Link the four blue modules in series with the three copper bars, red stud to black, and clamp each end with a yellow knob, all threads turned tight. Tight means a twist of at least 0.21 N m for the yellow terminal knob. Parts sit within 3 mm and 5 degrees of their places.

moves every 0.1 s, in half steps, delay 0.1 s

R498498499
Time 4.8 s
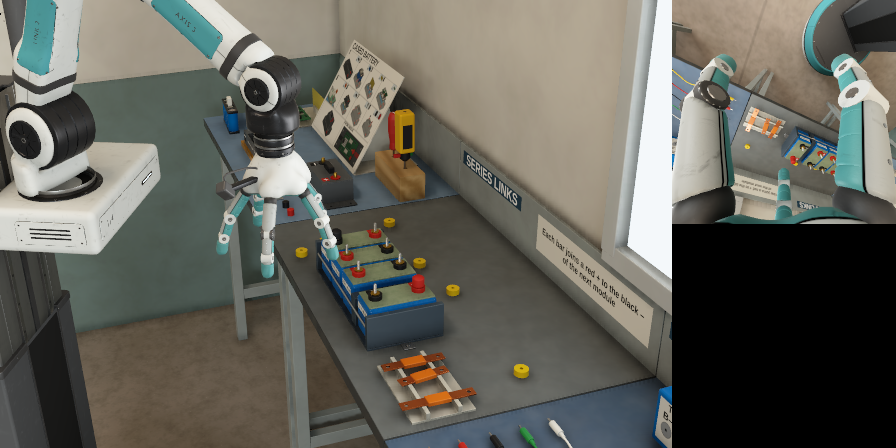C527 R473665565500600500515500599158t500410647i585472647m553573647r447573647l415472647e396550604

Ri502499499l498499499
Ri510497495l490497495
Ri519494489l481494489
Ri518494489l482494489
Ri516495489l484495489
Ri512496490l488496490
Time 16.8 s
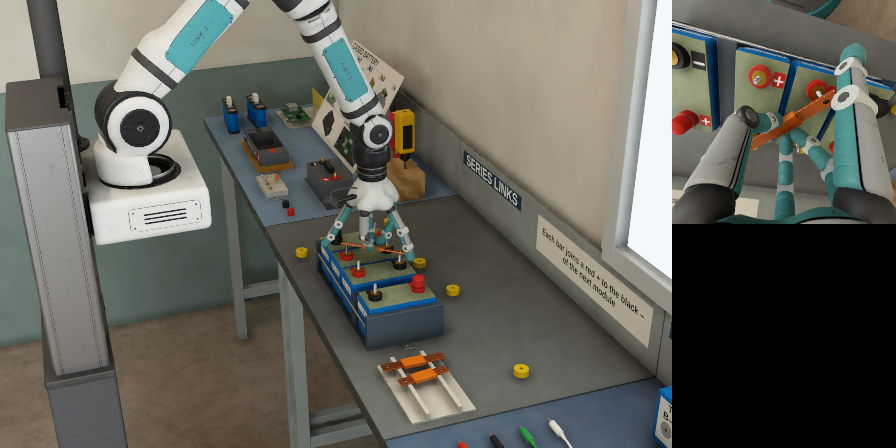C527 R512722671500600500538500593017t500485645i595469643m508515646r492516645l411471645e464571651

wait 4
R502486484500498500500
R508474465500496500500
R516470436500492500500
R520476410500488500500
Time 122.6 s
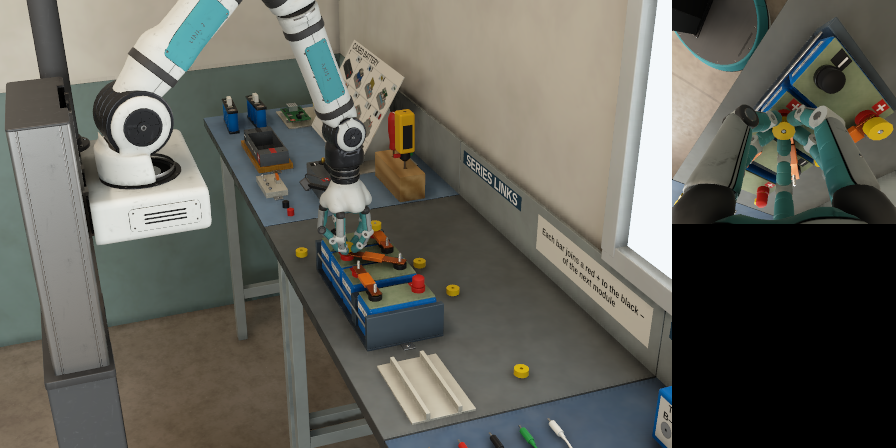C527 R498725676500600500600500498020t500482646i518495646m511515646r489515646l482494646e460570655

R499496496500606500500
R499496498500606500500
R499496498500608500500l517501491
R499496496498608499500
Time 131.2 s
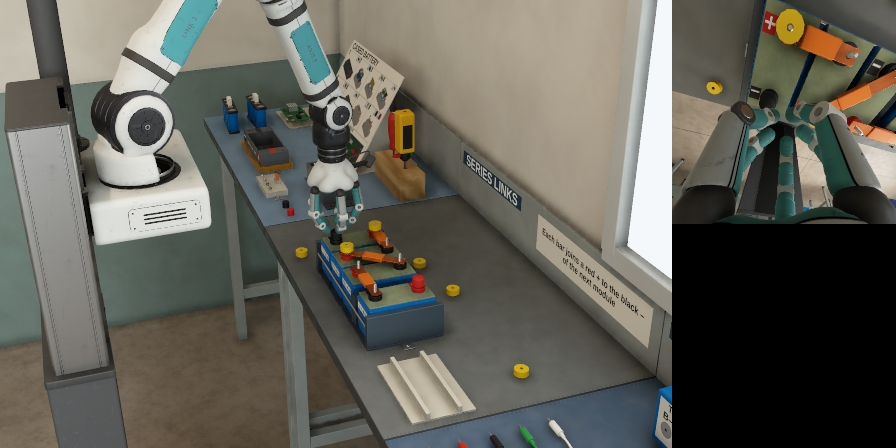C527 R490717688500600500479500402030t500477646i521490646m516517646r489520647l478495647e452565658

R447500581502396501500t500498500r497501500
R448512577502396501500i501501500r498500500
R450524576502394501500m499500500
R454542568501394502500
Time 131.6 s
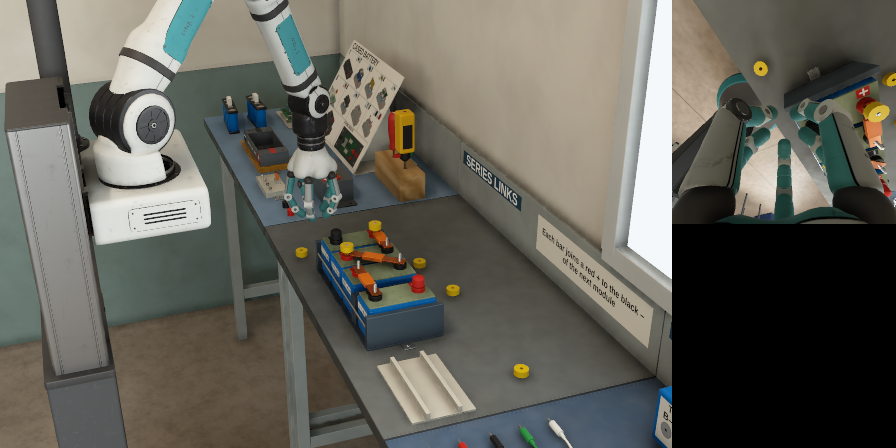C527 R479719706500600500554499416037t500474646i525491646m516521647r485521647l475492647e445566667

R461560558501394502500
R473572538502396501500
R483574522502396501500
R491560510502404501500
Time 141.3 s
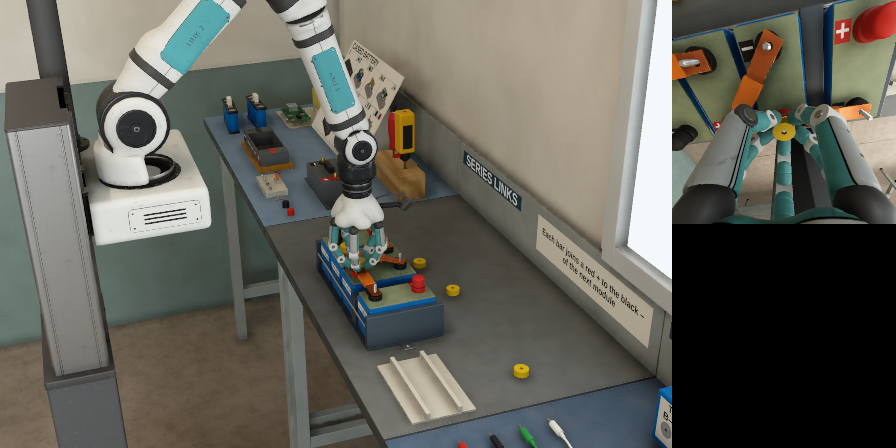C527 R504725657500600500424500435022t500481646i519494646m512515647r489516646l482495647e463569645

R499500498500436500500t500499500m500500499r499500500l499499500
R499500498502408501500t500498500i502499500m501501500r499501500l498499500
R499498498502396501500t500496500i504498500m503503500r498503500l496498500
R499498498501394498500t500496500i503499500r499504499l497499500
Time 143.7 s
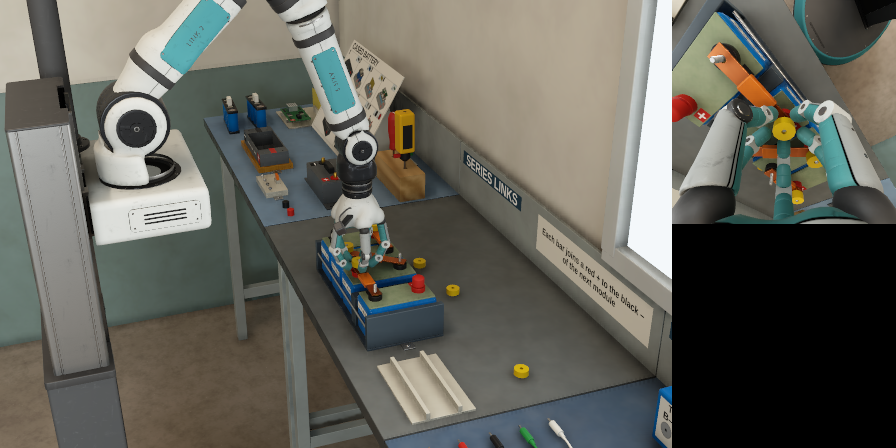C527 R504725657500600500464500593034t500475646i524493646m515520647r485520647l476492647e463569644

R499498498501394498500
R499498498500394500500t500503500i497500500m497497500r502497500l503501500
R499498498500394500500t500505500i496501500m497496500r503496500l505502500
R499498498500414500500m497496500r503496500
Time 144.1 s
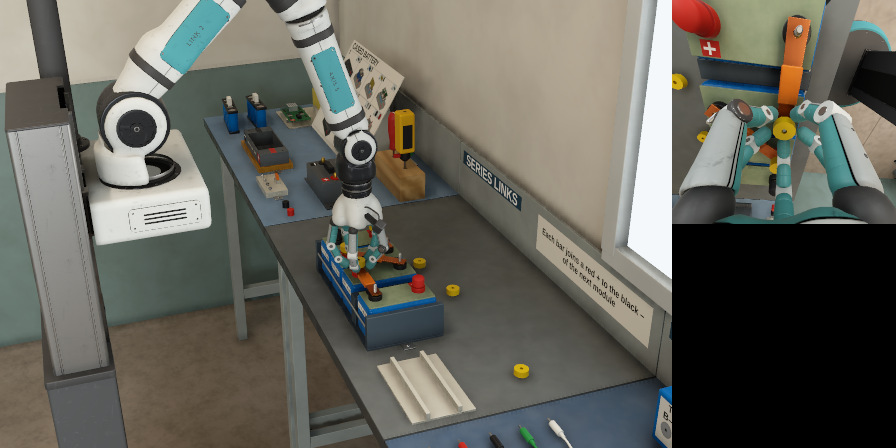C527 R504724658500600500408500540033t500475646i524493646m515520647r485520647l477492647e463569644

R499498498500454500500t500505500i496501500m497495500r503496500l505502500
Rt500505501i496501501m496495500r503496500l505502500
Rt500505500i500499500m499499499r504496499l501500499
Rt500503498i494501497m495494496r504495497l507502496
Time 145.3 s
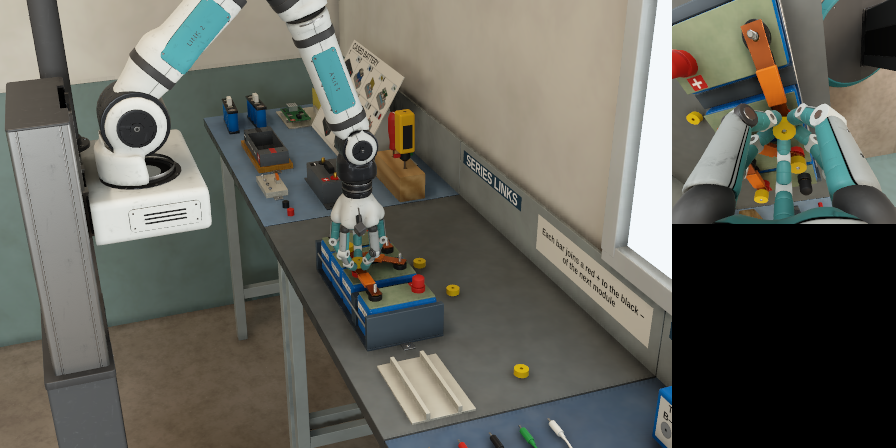C527 R504725658500600500446500584021t500481646i519494646m512515646r490514646l482494646e463569645

R499496498501608498500i484505491m488486490
R499496498501608498500
R498496499500606500500
R498496499502606501500
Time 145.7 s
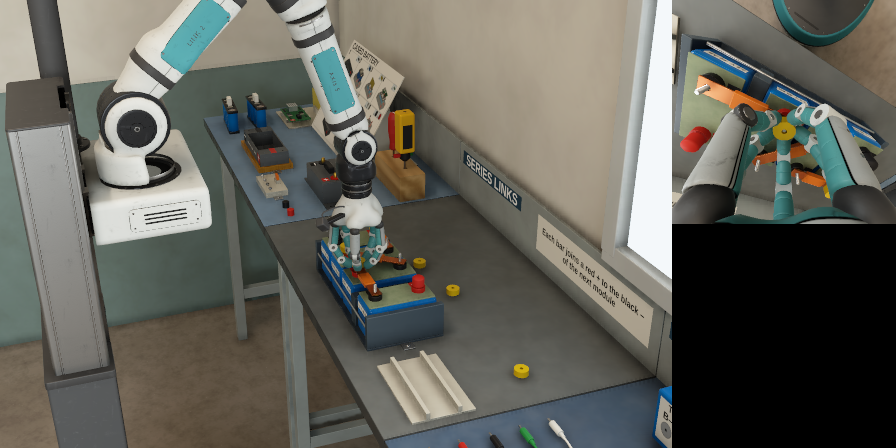C527 R504725657501600500523500597020t500481646i519494645m512515646r489514646l482494646e463569644

R498496499502608501500
R498496499500608500500
R498496499500608500500
R498496499500606500500
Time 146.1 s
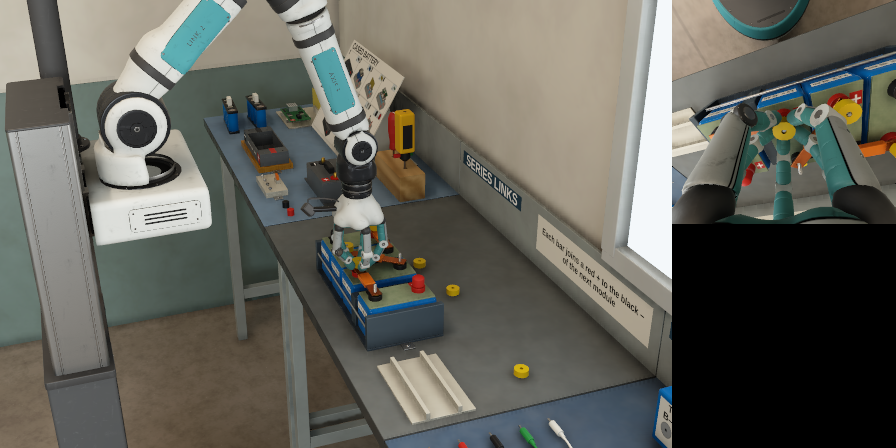C527 R504725657500600500585500552020t500481646i519494645m511515646r489514646l482494646e463569644

R498496499502606501500
R498496499502608501500
R498496499500608500500
R498496499500606500500
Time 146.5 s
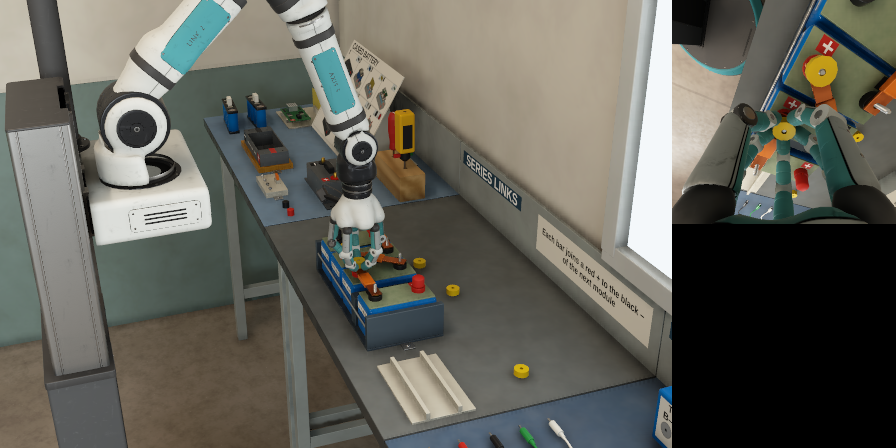C527 R504725657500600500597500475020t500481646i519494645m511515646r489514646l482494646e463569644

R498496499501606498500
R500496500501608498500
R500496500500608500500
R500496500502608501500
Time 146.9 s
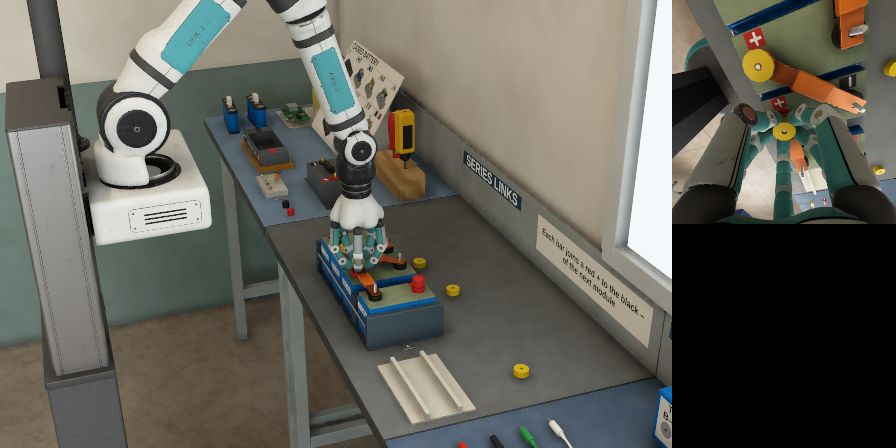C527 R504725657500600500550500414020t500482646i519494645m511515646r489514646l482494646e463569645

R500496500501608498500
R500496500501608498500
R500496500500606500500
R501496498500602500500t500508496i489503494m491490493r508490493l513503493
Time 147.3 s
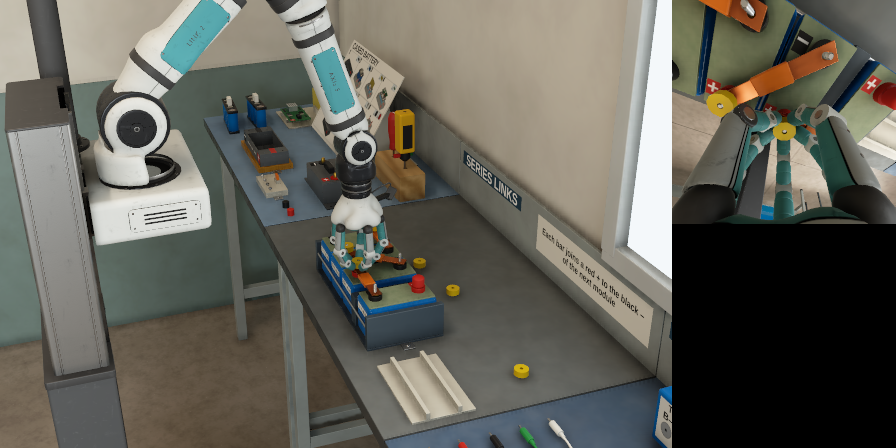C527 R503725657500600500473500404020t500482646i519495645m511515646r489514646l482494646e463569645

R501496498501584498500t500502499i497501499m497497499r502497499l504501499
R501496498501556498500t500499500i501500500m500501500r500501500l499500500
R501496498500508500500
R501496498500460500500m500500499r500500499
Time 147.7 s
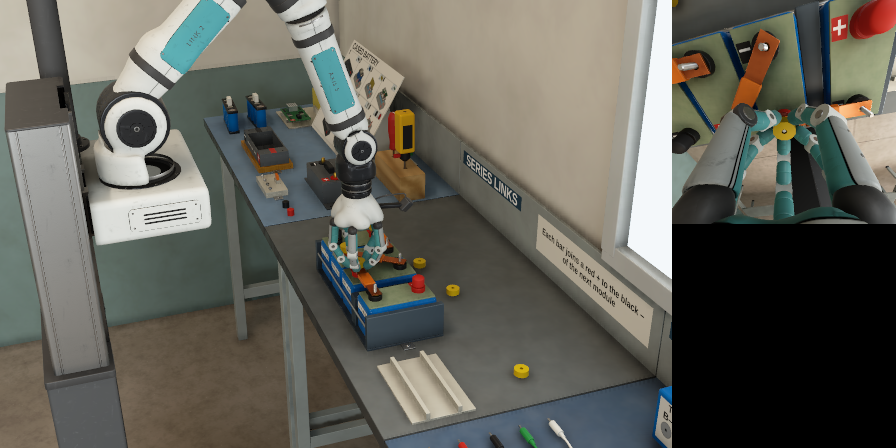C527 R504725658500600500423500436023t500480646i520494646m512516647r489515647l481494647e463569645

R499498498500422500500t500499499i501499499m501500499r500500499l500499499
R499498498500402500500t500497500i503498500m502502499r499502499l497499499
R499498498500394500500m503502500
R499498498500394500500t500498500i502499500m502502500r500502499
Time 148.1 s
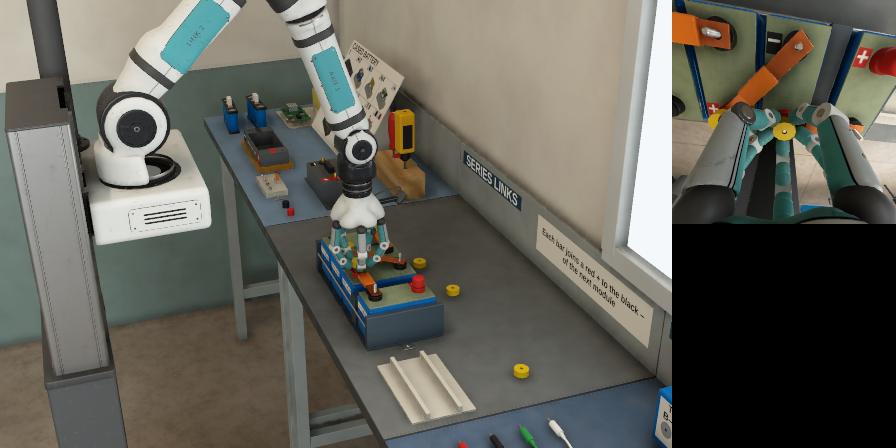C527 R504724658500600500462500408027t500479645i521494645m513518647r486516647l480493646e463569645

R497498497500394500500i499500500
R497498497502392501500t500499500i500500501r499502500
R499498498502392501500t500498501m500501500r499502501l499500501
R499500498500394500500
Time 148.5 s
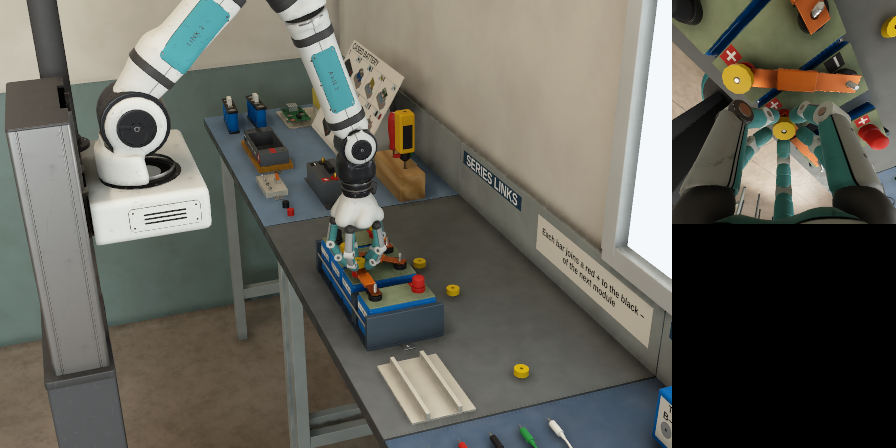C527 R504724658500600500539500408031t500477646i522493646m515519647r486518646l477493646e463569644

R499500498500394500500i501500500
R499498498500394500500
R501498498500392500500
R499498498500392500500
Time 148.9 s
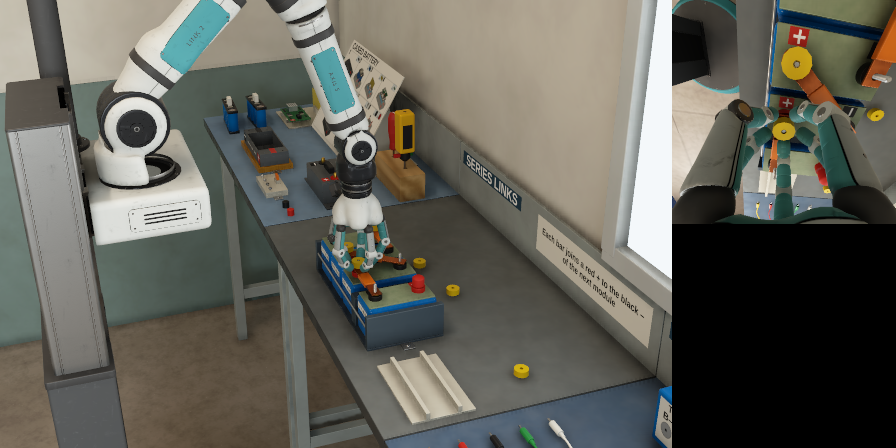C527 R504724657500600500593500463033t500476646i523493646m514520647r485520647l476493647e463569644

R498498499500394500500
R499498498500394500500
R499498498500392500500
R499498498500392500500
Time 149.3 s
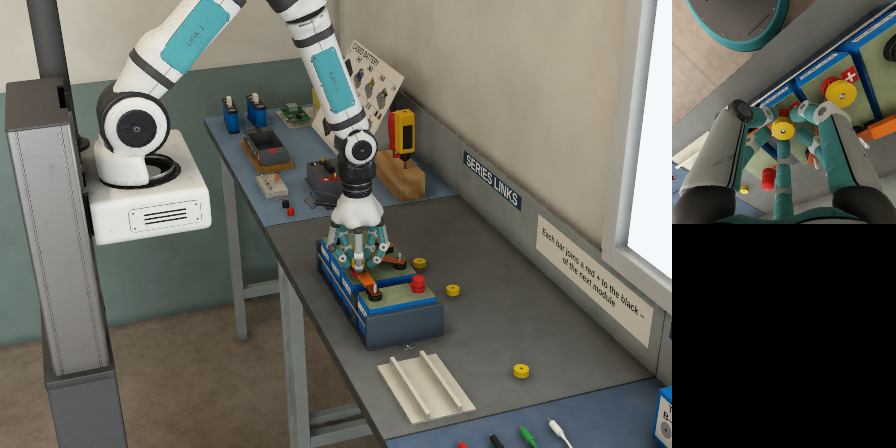C527 R504724658500600500591500541033t500475646i524493646m514520647r485520647l476493647e463569644

R499498498500394500500
R499498498500394500500
R499500498500394500500
R498500499500392500500
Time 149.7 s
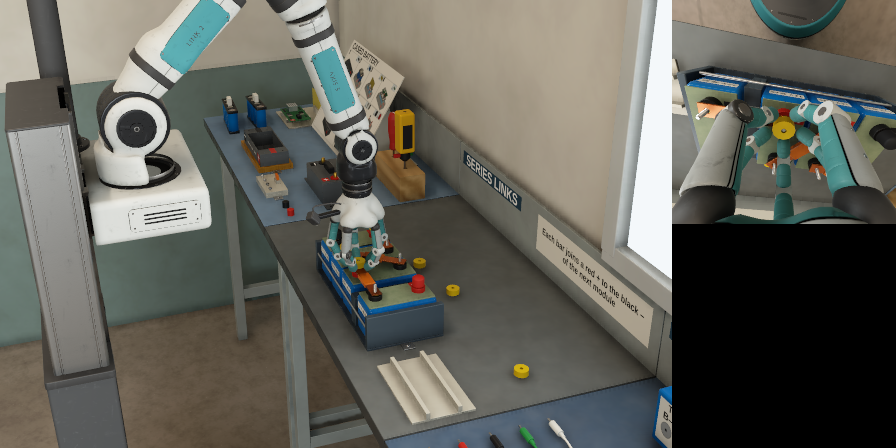C527 R504724657500600500534500594033t500475646i524493646m514520647r485520647l476493647e463569644

R498498499500392500500
R499498498501394498500
R499498498501394498500
R499498498500394500500
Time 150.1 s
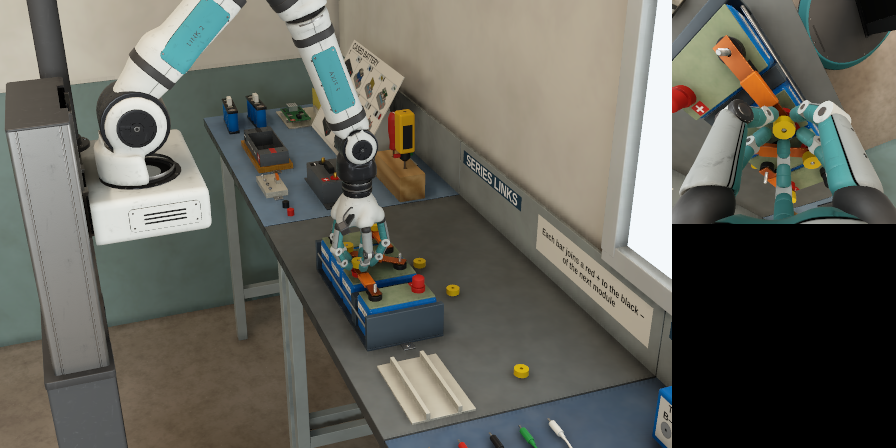C527 R504724658500600500457500590033t500475646i524493646m514520647r485520647l476493647e463569644

R499498498500392500500t500501500i499500500m499499500r501499500l502500500
R499498498500392500500t500505500i496501500m497496500r503496500l505501500
R499498498500396500500i495501500l506502500
R499498498500430500500t500505500m497496500r503496500l506502500
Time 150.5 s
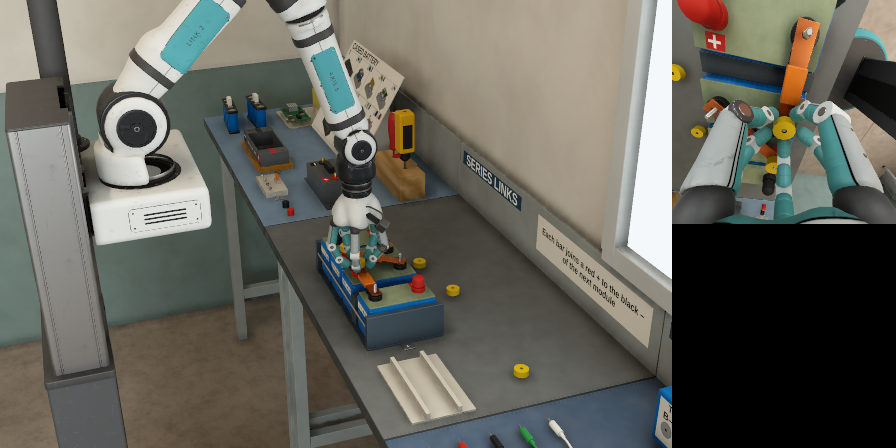C527 R504724658500600500405500532031t500477646i523493647m514519647r486519647l478493647e463569644

R499498498500472500500t500505500i495501500r504496500l506502500
R499498498500494500500t500500499i499500500m500499500r503496500l501501499
Rt500502499i497501498m498496498r502498498l505502497
R499500498500504500500t500507496i490503494m494490494r506492494l512504493
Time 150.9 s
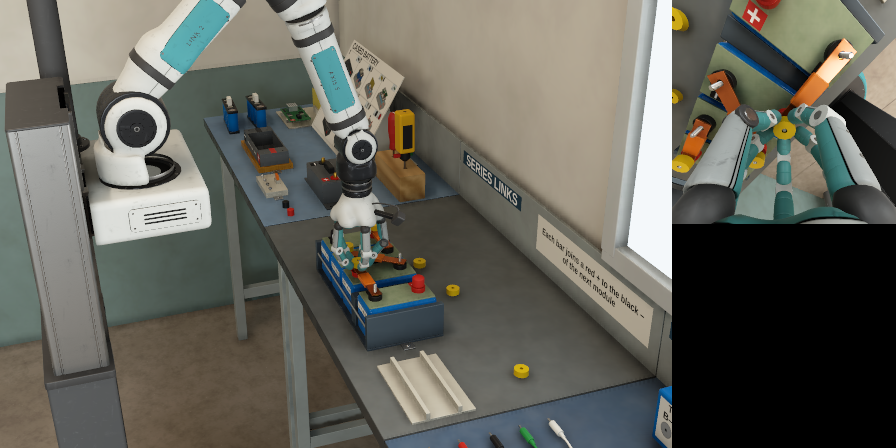C527 R504724658500600500400500501024t500481647i520494647m512517647r488516648l481493648e463569644

R499500498500536500500t500512494i484505491m490485490r509487490l518506490
R499498498500578500500t500513493i482505489m488484489r511485489l520507488
R499498498500600500500i482505490
R499498498500606500500r510486491l519507489
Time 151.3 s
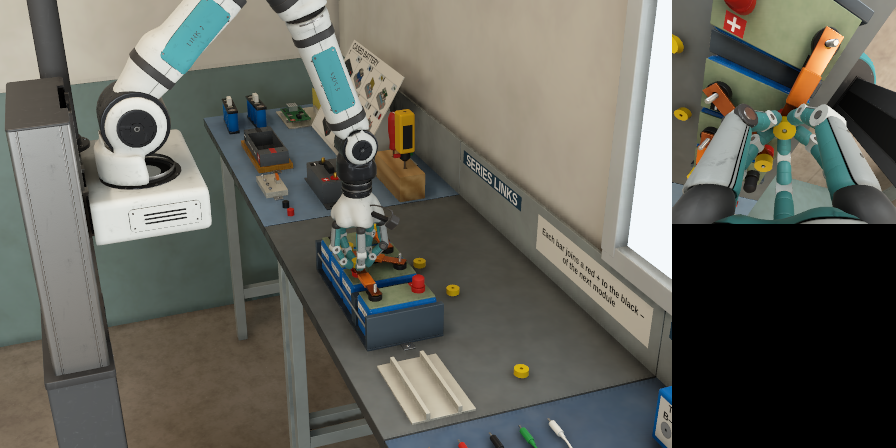C527 R504724658500600500404500528021t500482646i519494646m512515646r490514646l483494647e463569645

R499498498501608498500
R499498498501608498500
R499496498500606500500
R499496498502606501500
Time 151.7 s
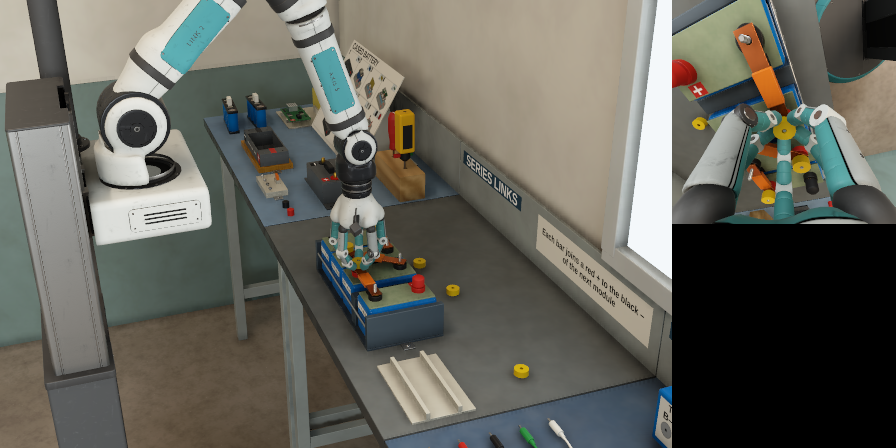C527 R504725658501600500453500588021t500482646i518494646m512515646r490514646l483494647e463569645

R498498499502608501500
R498498499500608500500
R498496499500606500500m487486490r509486490l519506489
R498496499500606500500
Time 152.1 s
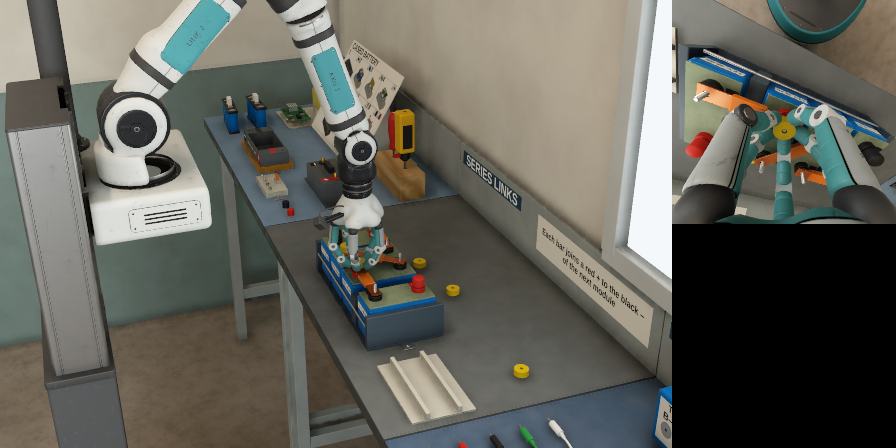C527 R504725657500600500530500595021t500482646i518494646m512515646r490514646l483494647e463569644

R498498499500608500500
R498496499500608500500
R498496499502608501500
R498496499502606501500
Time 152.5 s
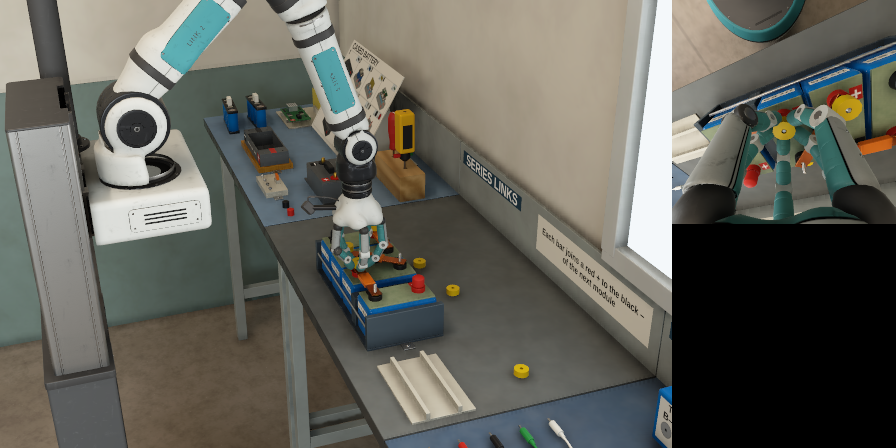C527 R504725657500600499589500545021t500482646i518495646m511516646r489514646l483493647e463569645

R498496499500606500500
R498496499500608500500
R498496499501608498500
R500496500501608498500
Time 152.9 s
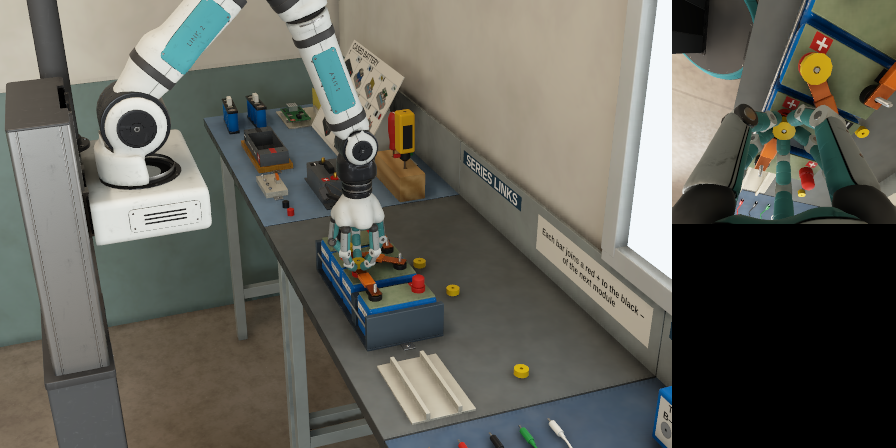C527 R504725657500600500595500468021t500482646i518495646m511516646r489514646l482493647e463569644

R500496500500608500500i483503491m488486490r511486490l519508489
R500496500500608500500
R500496500501606498500
R501496498501606498500
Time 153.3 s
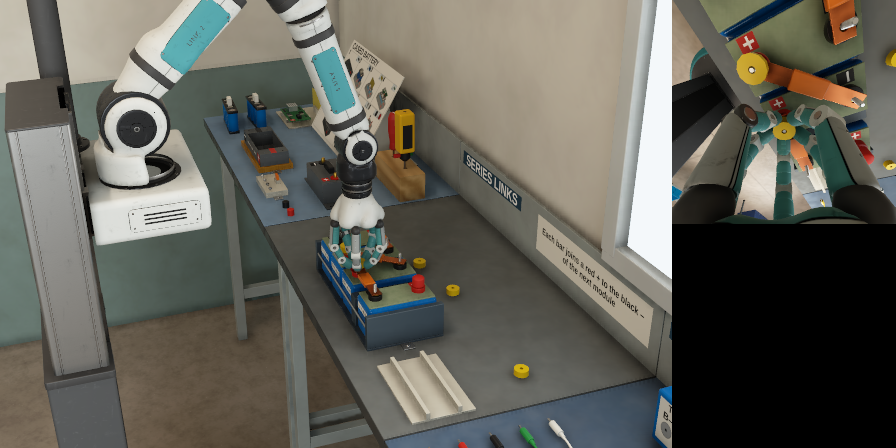C527 R504725657500600499543500410021t500482646i518495646m511516646r489515646l482494647e463569645

R501496498502608499500
R501496498502608501500
R501496498500606500500
R500496500500596500500t500506497i491502496m493493495r505492495l510504495
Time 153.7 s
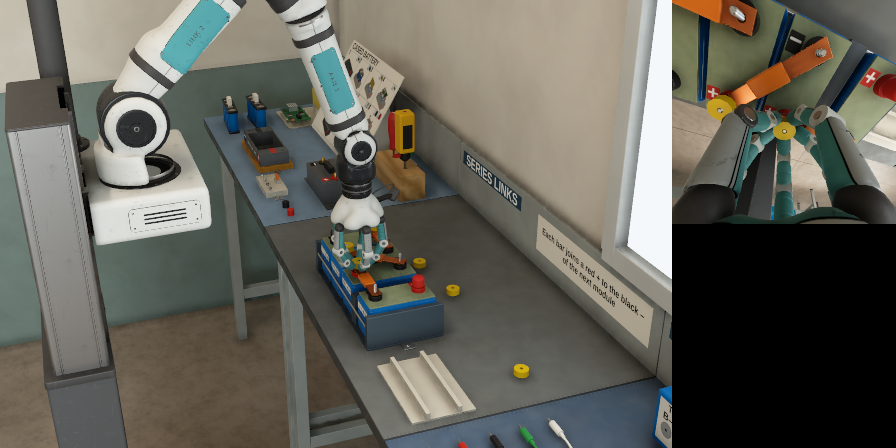C527 R504725657500600500465500406021t500482646i518494646m511516646r489515646l482494647e463569644

R498496499501576498500t500501500i500500501m500500501r501500500l501500500
R499496498t500499500i501500500m500501500r499500500l499500500
R499496498500486500500r499500500
R499498498500444500500t500499499i500500499m500500499r499500499l499500499
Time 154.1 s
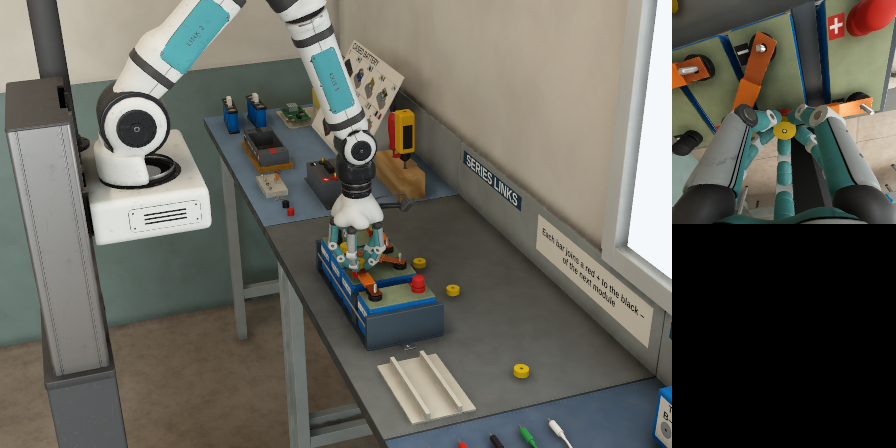C527 R504724658501600500423501437024t500481647i520494647m512517648r489516647l481494648e463569644

R499498498500414500500t500499499i500499499m500500499r500501499l499500499
R499498498500398500500t500496500i503498499m503503499r499503499l496499499
R499498498500392500500t500496500m502503500r499504499l497499500
R499500498500392500500m502502500
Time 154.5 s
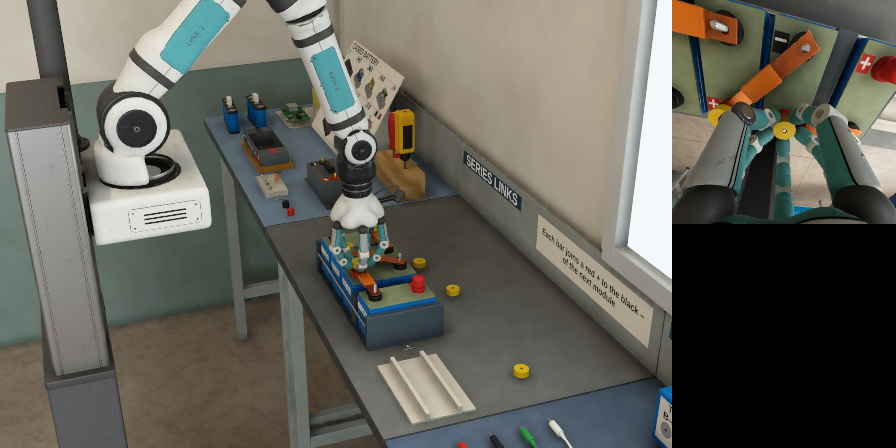C527 R504724658500600500469500405027t500479646i520494646m512518646r487517646l480493647e463569644

R499500498500394500500r499502500l498499500
R499498498500394500500i501499501r499501501
R499498498500392500500t500499501
R499498498500392500500
